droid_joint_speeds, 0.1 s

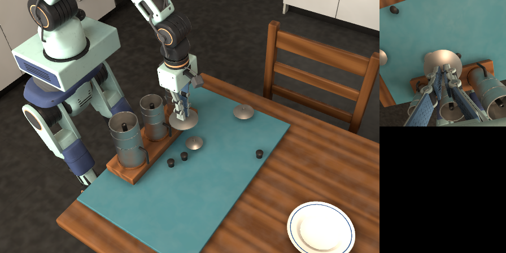R joints 0 25 1 113 0 41 1, 477 6 217, 1 0 -100, -1 -100 0, 7. Torso joints 410. Base. Camera 1032 -655 1090, -43 53 -74, 82 57 -7

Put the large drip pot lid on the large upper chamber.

[0.31, -0.56, -0.06, 0.43, 0.04, 0.12, -0.39, 1.00, 0.000, 0.000, 0.000, 0.00]
